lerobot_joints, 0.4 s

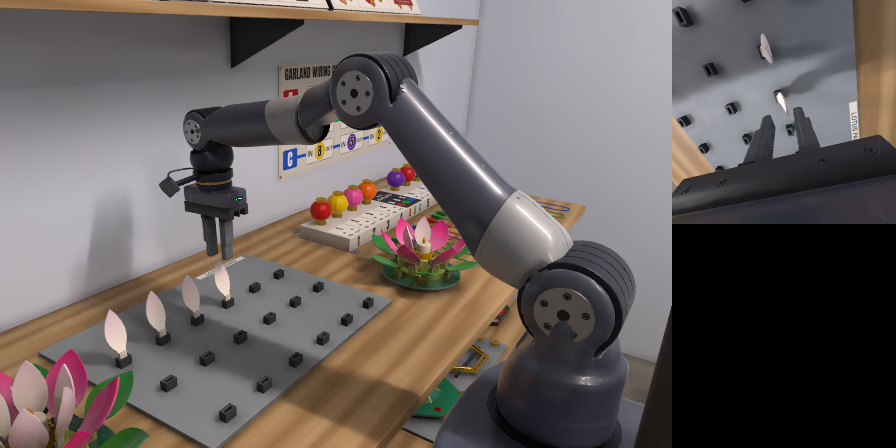R joints 1 59 42 0 82 -93, 669 -14 118, -6 0 -100, 100 3 -6, 26. Torso joints 470. Base. Camera -26 664 525, 51 -79 -34, -83 -56 4
{"j1.pos": 1.3, "j2.pos": 59.2, "j3.pos": 42.1, "j4.pos": -0.2, "j5.pos": 82.1, "j6.pos": -92.9, "grip.pos": 24, "t1.pos": 470.1, "forward.pos": 0.0, "left.pos": 0.0, "turn_left.pos": 0.0}

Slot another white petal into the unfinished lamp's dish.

{"j1.pos": 1.5, "j2.pos": 60.0, "j3.pos": 43.9, "j4.pos": 0.4, "j5.pos": 79.4, "j6.pos": -93.3, "grip.pos": 24, "t1.pos": 470.1, "forward.pos": 0.0, "left.pos": 0.0, "turn_left.pos": 0.0}
